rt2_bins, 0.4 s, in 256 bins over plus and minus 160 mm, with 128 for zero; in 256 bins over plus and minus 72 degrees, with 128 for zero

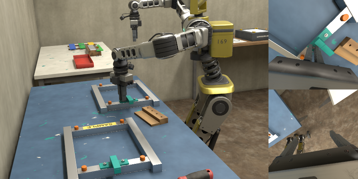R 403 -405 228, 0 0 -100, 0 -100 0, 110. L 415 274 51, 0 0 -100, -75 66 0, 9. Base. Camera 221 1638 533, 10 -95 -31, -100 -9 -5

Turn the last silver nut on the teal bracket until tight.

0 128 128 128 128 128 128 0 128 128 128 128 128 87 255 128 128 128
